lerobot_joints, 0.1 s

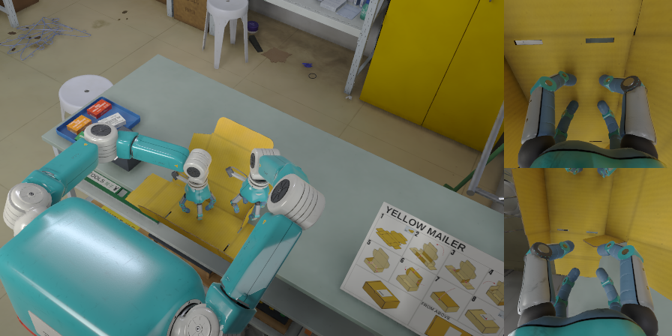R joints 128 36 -129 89 -33 54 -99, 481 -104 935, -5 12 -99, 77 -63 -12, 49, tips 0 -35 123, 27 0 122, 0 27 122, -27 0 122. L joints 78 31 -71 90 -100 88 118, 465 71 815, 0 0 -100, 71 71 0, 48, tips 0 30 123, 31 0 123, 0 -31 123, -31 0 123. Torso joints 365. Base. Camera -315 -502 2072, 61 31 -73, 53 -84 9
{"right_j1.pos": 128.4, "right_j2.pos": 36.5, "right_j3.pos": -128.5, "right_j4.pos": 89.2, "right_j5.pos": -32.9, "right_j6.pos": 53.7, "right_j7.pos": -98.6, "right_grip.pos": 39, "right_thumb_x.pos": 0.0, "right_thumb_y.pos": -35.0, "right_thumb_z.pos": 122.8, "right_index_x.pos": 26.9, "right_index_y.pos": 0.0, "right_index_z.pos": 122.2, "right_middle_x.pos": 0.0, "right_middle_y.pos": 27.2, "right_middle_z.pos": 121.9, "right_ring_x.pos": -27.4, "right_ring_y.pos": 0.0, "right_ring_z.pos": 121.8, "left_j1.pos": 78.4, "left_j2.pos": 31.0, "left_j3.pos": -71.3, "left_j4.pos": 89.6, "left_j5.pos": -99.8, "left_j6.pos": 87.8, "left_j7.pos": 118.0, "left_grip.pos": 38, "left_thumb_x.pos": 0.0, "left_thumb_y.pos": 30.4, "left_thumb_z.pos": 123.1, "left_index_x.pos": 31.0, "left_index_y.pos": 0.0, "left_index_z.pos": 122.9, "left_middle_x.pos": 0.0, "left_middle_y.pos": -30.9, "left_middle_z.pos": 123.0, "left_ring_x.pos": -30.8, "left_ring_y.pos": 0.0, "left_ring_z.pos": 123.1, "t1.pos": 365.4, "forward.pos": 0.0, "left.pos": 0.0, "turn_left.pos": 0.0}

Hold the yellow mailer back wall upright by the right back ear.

{"right_j1.pos": 128.6, "right_j2.pos": 33.5, "right_j3.pos": -129.0, "right_j4.pos": 87.3, "right_j5.pos": -34.0, "right_j6.pos": 54.6, "right_j7.pos": -97.9, "right_grip.pos": 27, "right_thumb_x.pos": 0.0, "right_thumb_y.pos": -23.0, "right_thumb_z.pos": 119.8, "right_index_x.pos": 15.9, "right_index_y.pos": 0.0, "right_index_z.pos": 118.2, "right_middle_x.pos": 0.0, "right_middle_y.pos": 16.2, "right_middle_z.pos": 117.9, "right_ring_x.pos": -16.4, "right_ring_y.pos": 0.0, "right_ring_z.pos": 117.8, "left_j1.pos": 77.1, "left_j2.pos": 30.8, "left_j3.pos": -72.3, "left_j4.pos": 89.2, "left_j5.pos": -101.2, "left_j6.pos": 86.4, "left_j7.pos": 117.7, "left_grip.pos": 37, "left_thumb_x.pos": 0.0, "left_thumb_y.pos": 30.3, "left_thumb_z.pos": 123.9, "left_index_x.pos": 30.8, "left_index_y.pos": 0.0, "left_index_z.pos": 124.4, "left_middle_x.pos": 0.0, "left_middle_y.pos": -29.0, "left_middle_z.pos": 123.9, "left_ring_x.pos": -31.8, "left_ring_y.pos": 0.0, "left_ring_z.pos": 123.3, "t1.pos": 364.6, "forward.pos": 0.1, "left.pos": 0.0, "turn_left.pos": 0.0}
